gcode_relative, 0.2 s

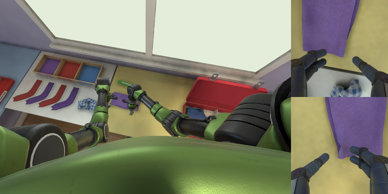R 363 61 48, 3 -1 -100, 92 -40 3, 44, tips 0 -31 145, 12 30 147, -12 30 146. L 437 248 58, 8 -1 -100, -97 24 -8, 55, tips 0 37 145, 12 -36 146, -12 -36 146. Base. Head -6 69. Camera 89 -4 1001, 36 -4 -93, -10 -100 0

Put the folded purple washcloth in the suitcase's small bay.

T1 G91 G1 X1.0 Y0.0 Z2.4 A0.0 B-0.1 C-1.6 S44.1
T2 G91 G1 X4.0 Y0.8 Z5.7 A-0.4 B-1.4 C2.7 S56.2
